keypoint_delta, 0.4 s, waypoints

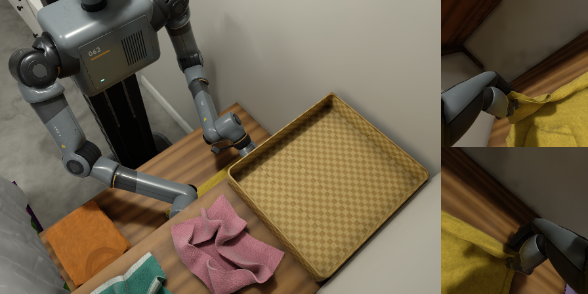R -12 1194 278, -3 100 3, 64 4 -77, 27, tips 17 25 123, 25 68 124, 6 69 124, -14 67 121. L 161 1121 513, 24 94 -22, -70 33 63, 0, tips 16 -47 120, 24 -58 125, 6 -57 124, -13 -51 121. Base. Camera 2010, 2 87 49, 100 -2 0

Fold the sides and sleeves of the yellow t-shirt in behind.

R501517500512500485485499518t500510498i499494499m500495499r500500500 L500500500t506472484i498522490m500511495r500500500 B500500500
